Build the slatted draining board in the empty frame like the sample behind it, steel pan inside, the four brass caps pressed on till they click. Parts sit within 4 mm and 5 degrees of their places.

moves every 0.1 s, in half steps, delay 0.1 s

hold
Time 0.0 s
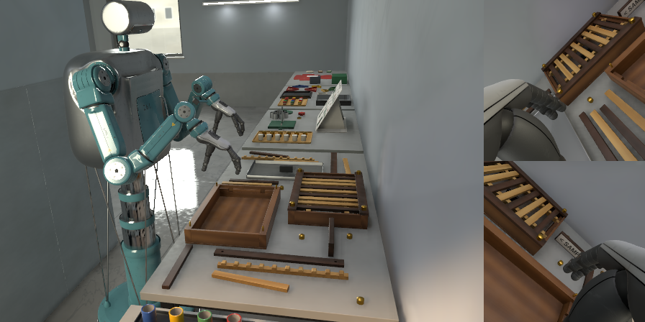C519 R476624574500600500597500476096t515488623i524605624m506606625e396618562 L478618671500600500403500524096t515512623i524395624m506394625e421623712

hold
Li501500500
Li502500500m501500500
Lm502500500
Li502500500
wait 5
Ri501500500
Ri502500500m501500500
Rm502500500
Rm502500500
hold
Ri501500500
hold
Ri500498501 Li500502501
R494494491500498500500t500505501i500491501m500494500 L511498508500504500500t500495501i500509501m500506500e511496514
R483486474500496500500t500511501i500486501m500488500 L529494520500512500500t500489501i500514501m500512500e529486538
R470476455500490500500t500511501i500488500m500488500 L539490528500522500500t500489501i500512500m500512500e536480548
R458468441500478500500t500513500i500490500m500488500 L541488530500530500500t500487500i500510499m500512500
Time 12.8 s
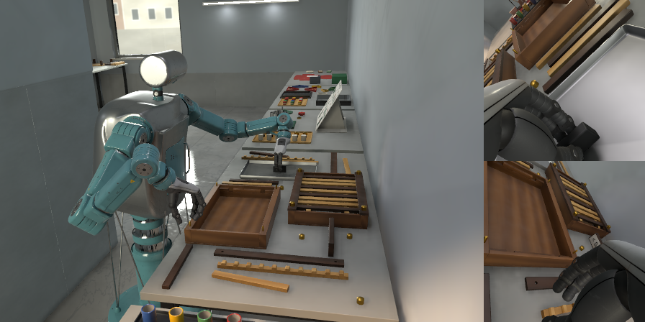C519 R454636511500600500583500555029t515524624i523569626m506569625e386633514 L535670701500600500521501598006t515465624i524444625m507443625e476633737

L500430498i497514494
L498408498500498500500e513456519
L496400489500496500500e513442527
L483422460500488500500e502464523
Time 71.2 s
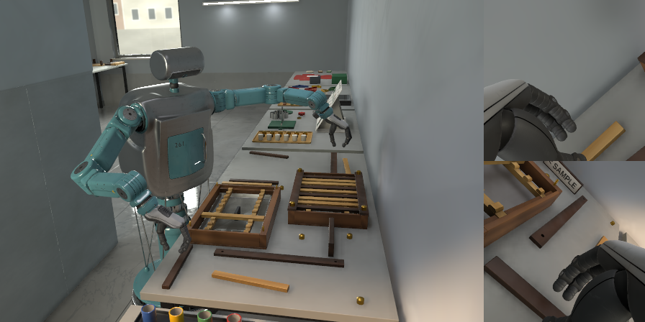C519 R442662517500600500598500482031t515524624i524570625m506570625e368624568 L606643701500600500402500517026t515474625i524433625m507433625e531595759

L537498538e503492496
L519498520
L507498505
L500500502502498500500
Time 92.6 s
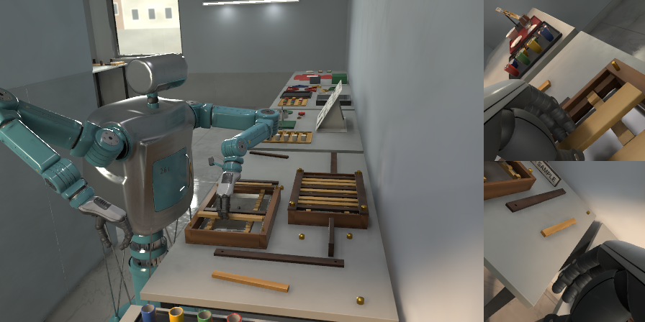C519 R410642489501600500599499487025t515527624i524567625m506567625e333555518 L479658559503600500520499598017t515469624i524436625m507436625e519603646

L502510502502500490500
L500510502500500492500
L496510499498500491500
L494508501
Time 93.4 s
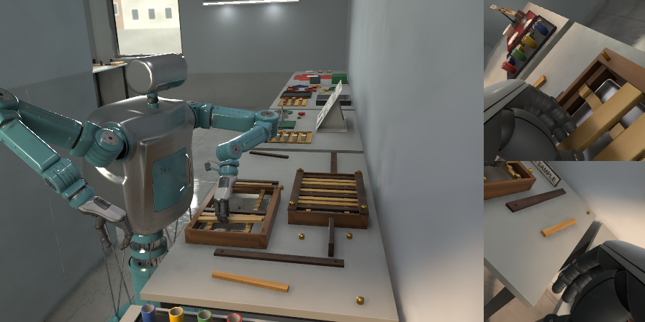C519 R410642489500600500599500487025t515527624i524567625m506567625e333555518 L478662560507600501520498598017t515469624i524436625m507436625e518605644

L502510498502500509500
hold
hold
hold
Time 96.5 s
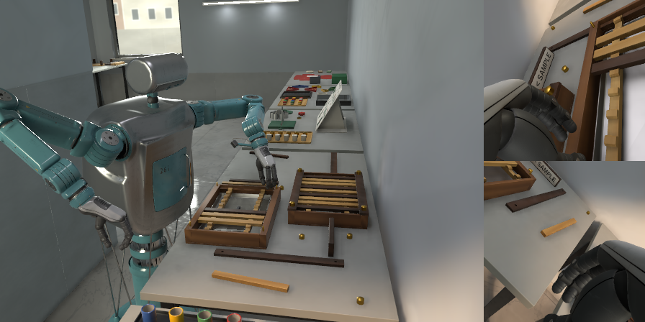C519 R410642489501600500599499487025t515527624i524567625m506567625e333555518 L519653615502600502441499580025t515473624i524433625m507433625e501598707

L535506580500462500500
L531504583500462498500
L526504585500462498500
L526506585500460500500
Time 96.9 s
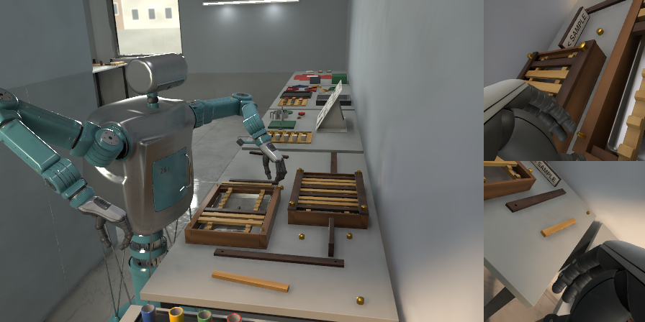C519 R410642489501600500599499487025t515527624i524567625m506567625e333555518 L525654631502600502422500563025t515473624i524433625m507433625e489597718

L526506585500460500500
L524506584500462500500
L522506586500462500500e447498531
L522506586500462500500e450502525
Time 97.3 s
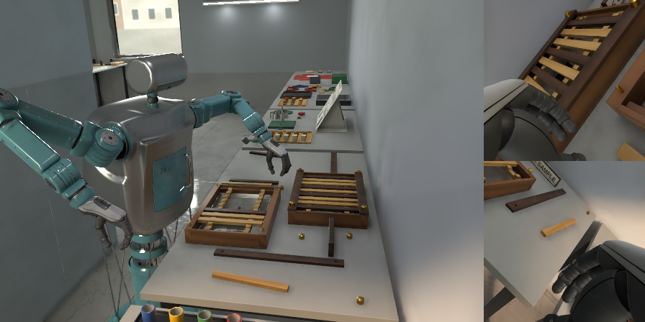C519 R410642489501600500599499487025t515527624i524567625m506567625e333556518 L530655649501600502408500538025t515473624i524433625m507433625e477595725

L520506585500462500500
L518506587500462500500
L515508589500462500500
L513506588500462498500
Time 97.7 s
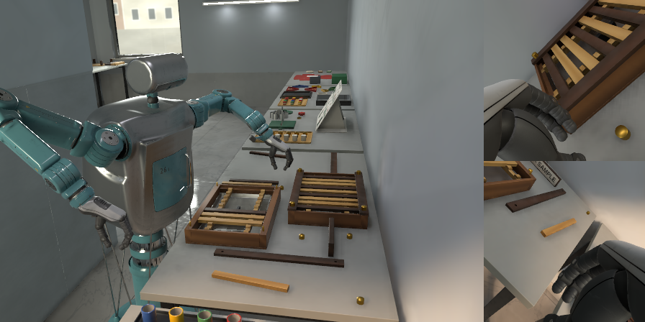C519 R410642489501600500599499487025t515527624i524567625m506567625e333555518 L534656670500600501400500507025t515473624i524433625m507433625e466594729

L512506588500462498500
L508506587500462500500e464500509
L503506588500462500500e464502507
L501504588500462500500e466502506
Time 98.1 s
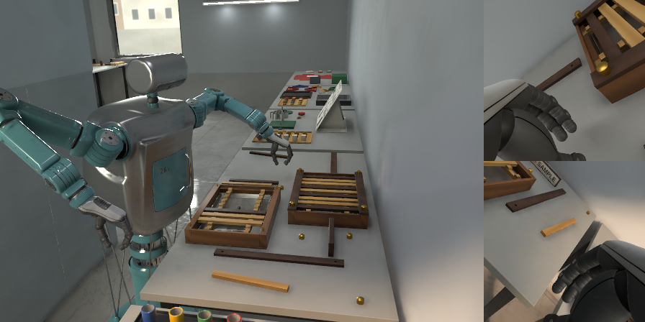C519 R410642489501600500599499487025t515527624i524567625m506567625e333555518 L536657687500600501402501482025t515473624i524433625m507433625e458594731

L497506589500462500500
L495506589500462500500
L491506588502462500500
L491504588500462500500
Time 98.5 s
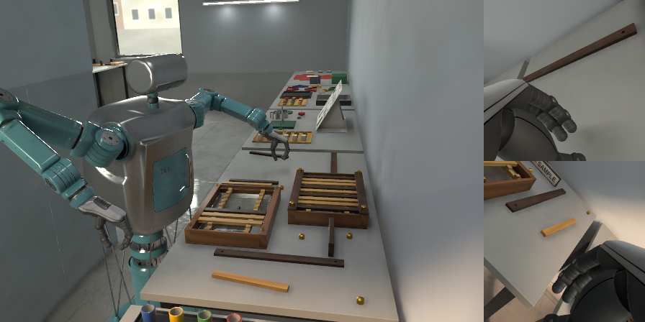C519 R410642489501600500599499487025t515527624i524567625m506567625e333555518 L535659709500600501413500452025t515473624i524433625m507433625e451593732

L491504588500462500500e479504502
L493506588500462500500e485506501
L493506588500462500500e492504500
L490506592500462500500e492502500
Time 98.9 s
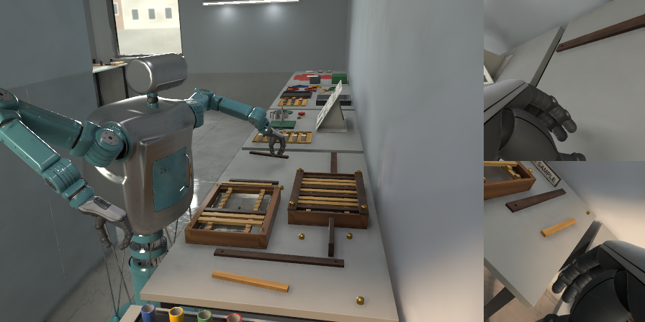C519 R410642489501600500599499487025t515527624i524567625m506567625e333555518 L533660725500600500427500431025t515473624i524433625m507433625e448594733

L489506598500464498500e492502500
L491506600500468498500e498502500
L491506598500476500500e498502500
L493504586502486500500e500502500
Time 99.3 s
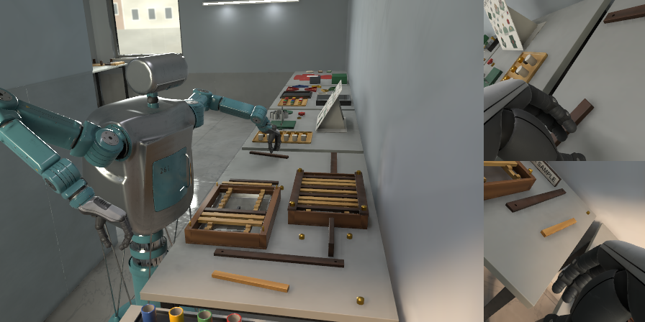C519 R410642489501600500599499487025t515527624i524567625m506567625e333556518 L531661746500600499447500415025t515473624i524433625m507433625e447594733

L493504568502494500500e500502500
L496502542
L499500518
hold
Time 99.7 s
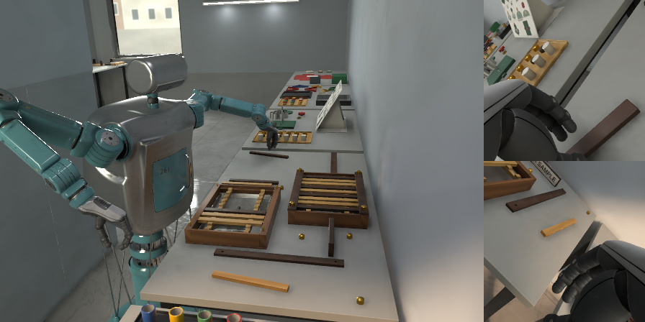C519 R410642489501600500599499487025t515527624i524567625m506567625e333556519 L530662759500600500451500413025t515473624i524433625m507433625e446594733

L500500500
hold
L499510504500498500500t500503500i500497500m500497500
L498528512
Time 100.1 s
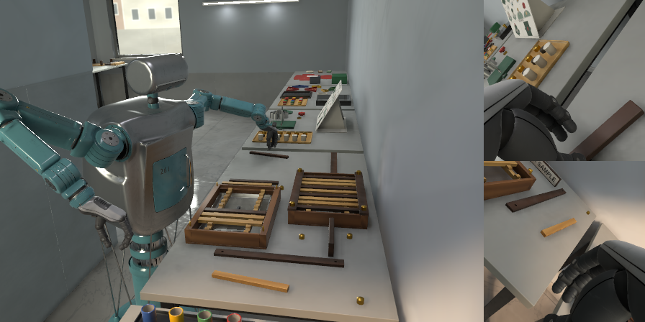C519 R410642489501600500599499487025t515527624i524567625m506567625e333556519 L530663760500600500451500413028t515474624i524432625m507432625e447595733

L499540516
L500542512500500498500
L499536506
L500526502
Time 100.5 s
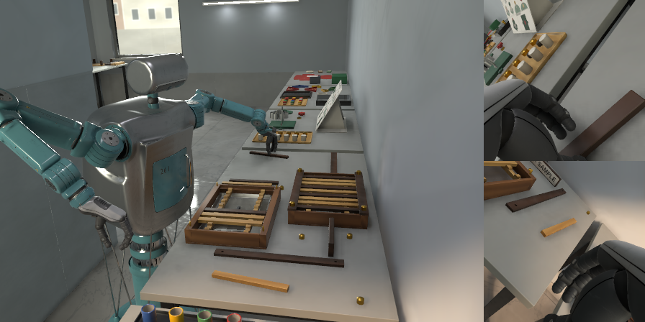C519 R410642489500600500599499487025t515527624i524567625m506567625e333556519 L529671762500600500451500413031t515476624i524430625m507430626e449596732

L500516500
L500508500
hold
hold
Lt501494500i500504500m500506500
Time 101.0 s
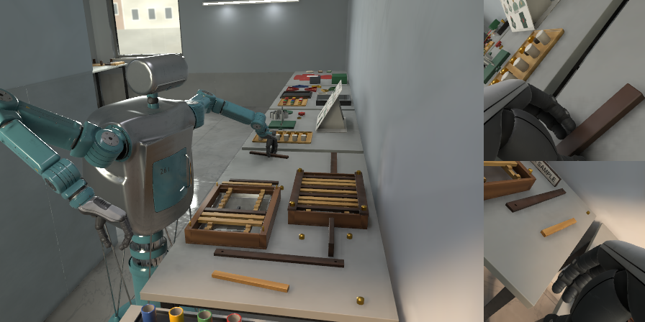C519 R410642489501600500599499487025t515527624i524567625m506567625e333556519 L529673762501600500451501413031t515476624i524430625m507430625e450596732

hold
Li500504500m500506500
Lt500495500i500504500m500506500
Lt500495500i500504500m500506500
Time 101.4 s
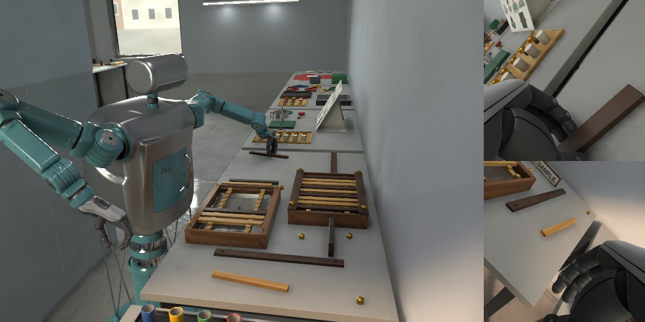C519 R410642489501600500599499487025t515527624i524567625m506567625e333556519 L529673762501600500451500413021t515472625i524435625m507437626e450596732

Lt500500499i500504500m500501499
Lt500500499i500505500
Lt500494499i500501500m499504499
Lt500488498i499502499m499507498
Lt501483496i499504498m499508498
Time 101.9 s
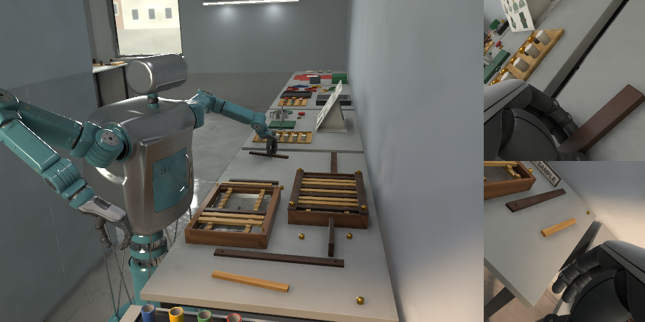C519 R410642489501600500599499487025t515527624i524567625m506567625e333556519 L529673762501600500451501413018t515471625i524437625m506438626e450596732

L500500500i499505498m500508497
L500496502i499506498
L500488502
L500480500
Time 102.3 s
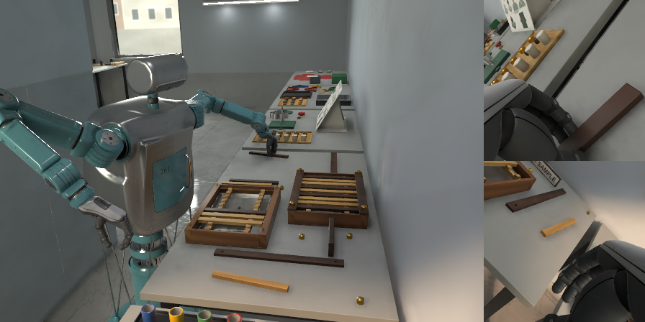C519 R410642489500600500599500487025t515527624i524567625m506567625e333556519 L529672762500600500451501413017t515470625i524438625m507438626e449596732

L500474498
L500468500
L500472500
L500486500
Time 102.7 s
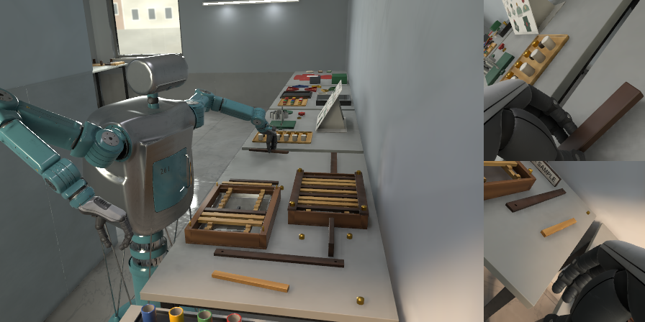C519 R410642489501600500599499487025t515527624i524567625m506567625e333556519 L529666762501600500451501413017t515470625i524438625m507438626e448594733

hold
hold
hold
L502498478e500506500
L505494454500502500500e494506501
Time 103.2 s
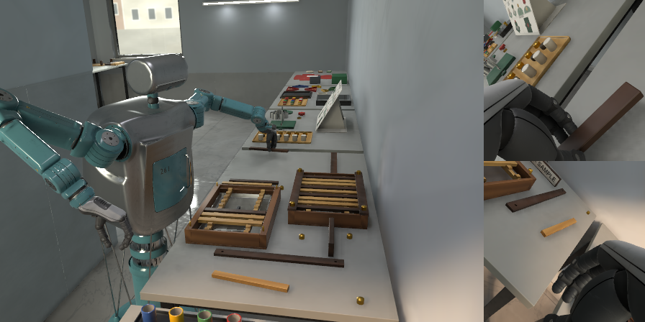C519 R410642489500600500599499487025t515527624i524567625m506567625e333556519 L529666762500600500451501413017t515470625i524438625m507438626e447595733

L508490428500508500500
L507488412500514500500
L509486402500522500500m499509496
L509486400500530502500
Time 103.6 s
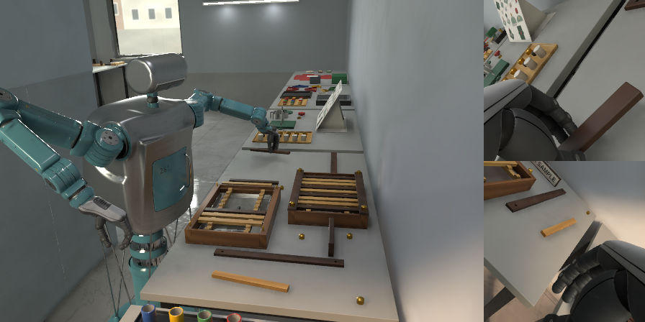C519 R410642489500600500599500487025t515527624i524567625m506567625e333555518 L531663743501600501443501418017t515470625i524438625m507438626e447594733

L509488402500536502500e500500500
L508488406498538500500
L507488410498536500500
L507488410500536500500
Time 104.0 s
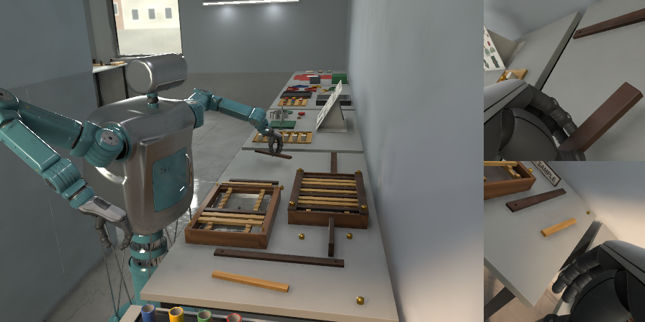C519 R410642489500600500599500487025t515527624i524567625m506567625e333555518 L533660722501600501423501436017t515470625i524438625m507438626e447594733

L509488410500538500500
L507488412500538502500
L507488412498536502500e523506498
L507488410498536500500
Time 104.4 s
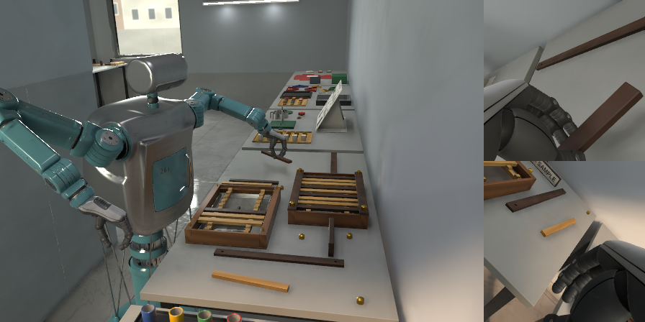C519 R410642489500600500599500487025t515527624i524567625m506567625e333555518 L535658703500600501408500460017t515470625i524438625m507439626e452593732

L505490409500538500500
L501490411500538500500
L497490410500536500500
L495490409498536500500
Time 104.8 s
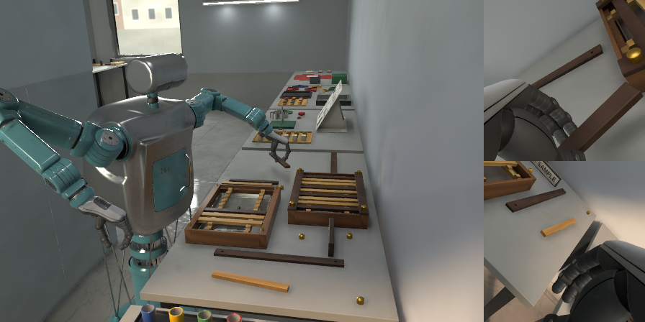C519 R410642489500600500599500487025t515527624i524567625m506567625e333555518 L535655683501600501401501486017t515470625i524438625m507439626e459593731

L491492411498538502500
L488492412500538502500t500486496i499505499
L485494411500538500500
L485494411500536500500
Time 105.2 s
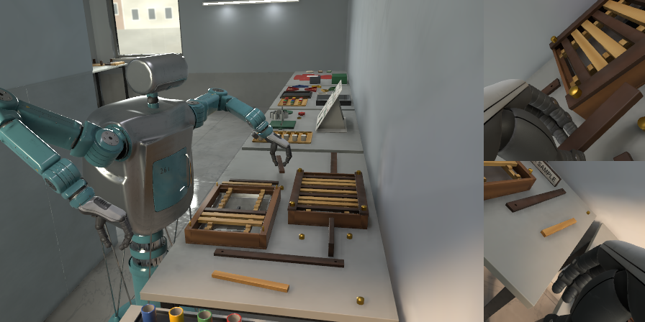C519 R410642489500600500599500487025t515527624i524567625m506567625e333555518 L533654666500600500401500511017t515470625i523437625m507439626e469594729

L483494411500536500500
L481494411500538500500
L478494412498538500500
L478494412498536500500
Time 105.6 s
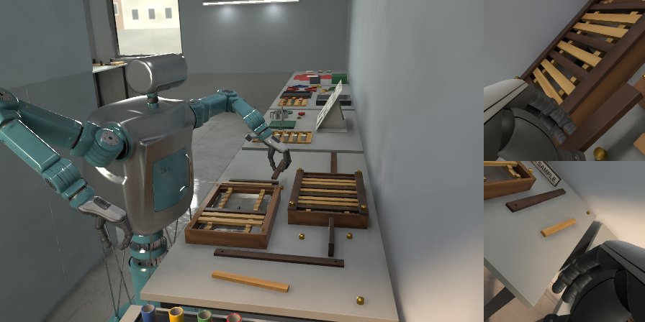C519 R410642489500600500599500487025t515527624i524567625m506567625e333555518 L529652645501600500409500541017t515470625i523438625m507439626e481595723

L478494412500536500500
L478494412500538502500
L476494414500538502500e560500453
L474496415500536500500
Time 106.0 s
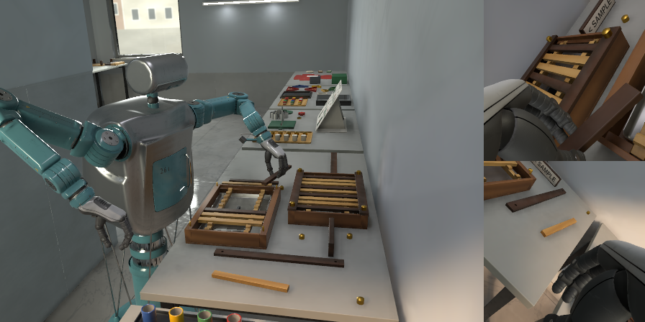C519 R410642489500600500599500487025t515527624i524567625m506567625e333555518 L524651626500600501424499565017t515470625i523438625m507439626e494597714

L472496415498536500500
L465498416498538500500
L461498417500538500500
L459500419500536500500
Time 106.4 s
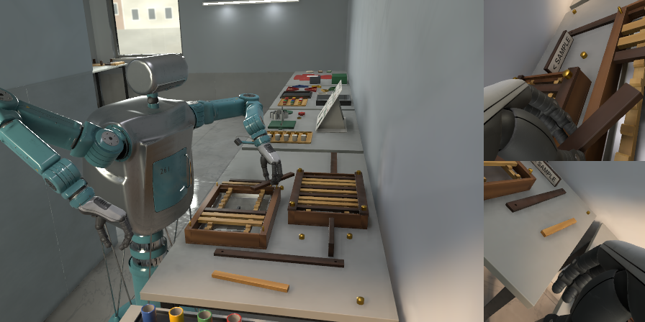C519 R410642489500600500599500487025t515527624i524567625m506567625e333555519 L517651607500600501445500583017t515470625i523438625m507439626e506597701

L456500420500536500500
L454500424498536500500e536498430
L451502425498538502500
L449502425500538502500
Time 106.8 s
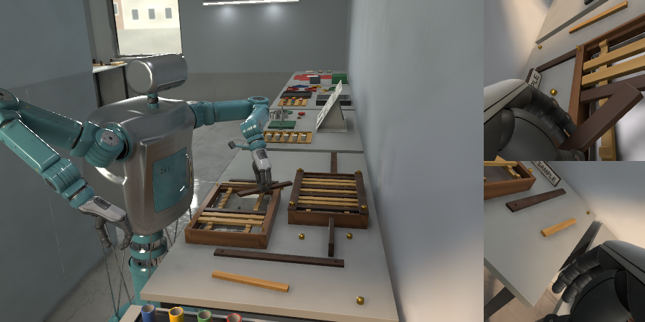C519 R410642489500600500599499487025t515527624i524567625m506567625e333555518 L507651591500600500470500595017t515470625i523438625m507439626e514597685

L447504427500536500500
L447502427500536500500
L445502426500538500500e517498414
L443502424498536500500e511496410
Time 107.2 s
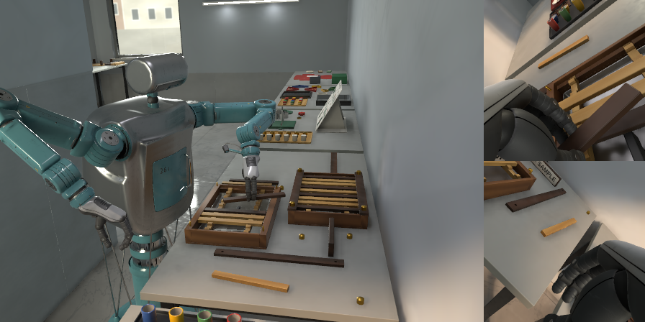C519 R410642489500600500599500487025t515527624i524567625m506567625e333555518 L497652576500600501493499600017t515470625i523438625m507439626e519598667

L442504420498532500500e504500405
L439504417500528500500e497504398
L440504419500520502500t499487496m499510495e490506402
L447508429498512502500
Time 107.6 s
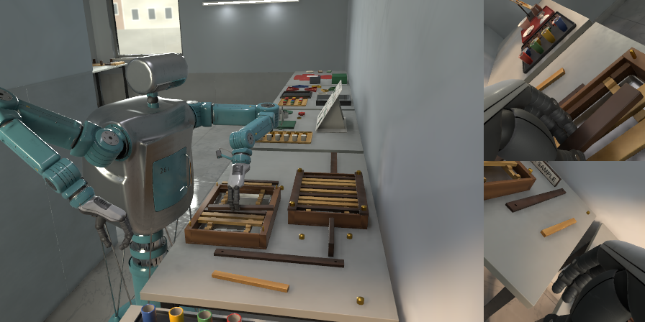C519 R410642489500600500599500487025t515527624i524567625m506567625e333555518 L484653559500600501516499599017t515470625i523438625m507439626e519598645

L463520450498506500500
L479530473
L494522491
hold
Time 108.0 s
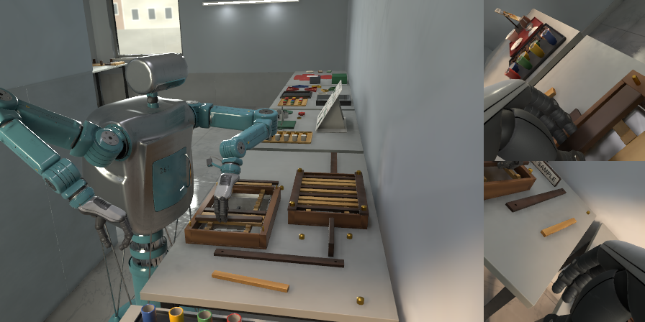C519 R410642489500600500599500487025t515527624i524567625m506567625e333555518 L477657549500600500520500598017t515471625i523438625m506439625e517602637

hold
hold
L498498500504502501500
L498498500508506502500
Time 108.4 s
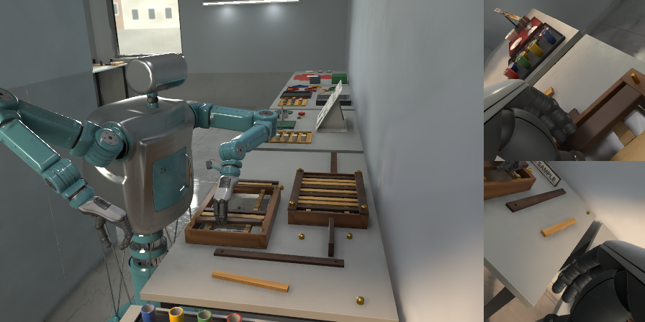C519 R410642489500600500599499487025t515527624i524567625m506567625e333555518 L477657550500600501520500598017t515471625i523438625m506439625e517602636

L500504500504506499500
L502512502501502494500
L500516502498500491500
L498514502498500491500
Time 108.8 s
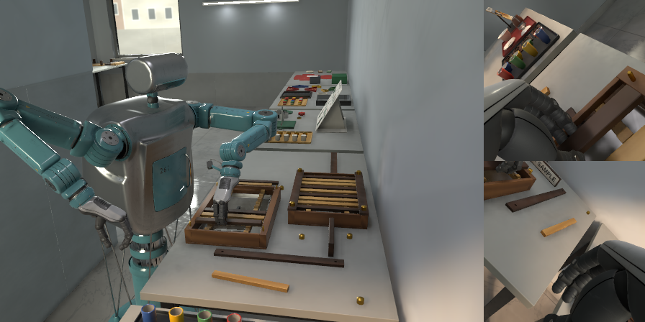C519 R410642489500600500599499487025t515527624i524567625m506567625e333555518 L477659550503600503523496597017t515471625i523438625m506439625e516602635

L494508501
L494506501
L498506502501500504500
L500508500502500509500
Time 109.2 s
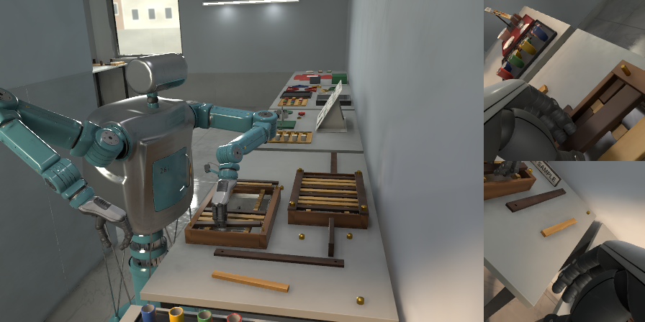C519 R410642489501600500599499487025t515527624i524567625m506567625e333555518 L476661550505600502523496597017t515471625i523438625m506439625e516603635

L502510498502500509500
L502510498500500508500
hold
hold
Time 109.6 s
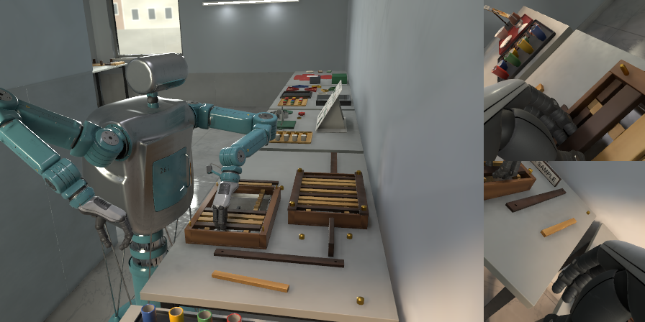C519 R410642489501600500599499487025t515527624i524567625m506567625e333555518 L477663550499600503523497597017t515471625i523438625m506439625e516605636

hold
Rt500497500i500503500m500503500 Lt500493498i500502499m500505498
Lt499500500i500501500m500501500
Lt500501500i500499500m500499500
Lt500501500i500498500m500498500
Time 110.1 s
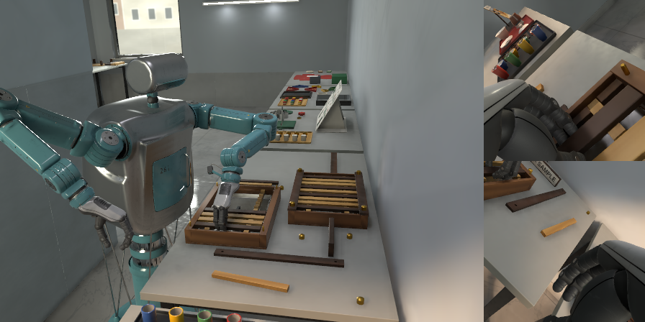C519 R410642489501600500599499487030t515525624i524570625m506569625e333555518 L477663550499600503523497597019t514473625i523438625m506439625e516605636

Lt500502500i500497500m500497500
Lt500502500i500497500m500497500
Lt500503500m500496500
hold
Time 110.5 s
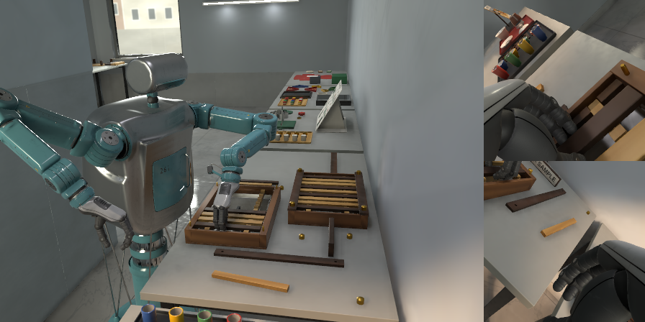C519 R410642489501600500599499487031t514524624i524570625m506570625e333555518 L477663550499600503523497597022t514474625i523434625m506437625e516605636

Lm500496501
Lt500503500m500496501
R512502500500498500500 L502496500m500495501
R533508498500494500500 L502484500502500500500e502482498
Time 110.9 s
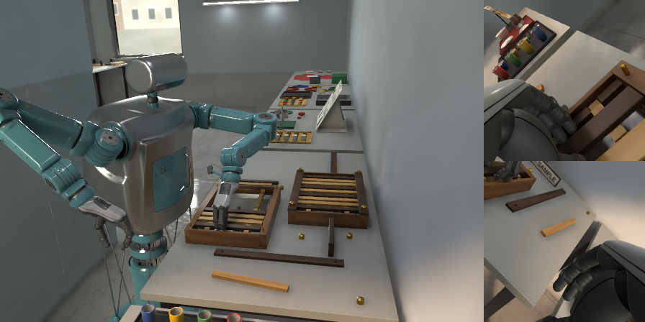C519 R410642489501600500599499488031t514524624i524570625m506570625e333555517 L477662550499600503523497597025t514475624i523434625m506435625e516605636

R555514498500486500500 L505466505m500498501
R569518499500474500500 L511452514500498500500t500501500m500502500
R575518500500466500500 L525452529500490500500t500498500i500499500m500501500
R573518500500464500500 L538462546500478500500t501497500
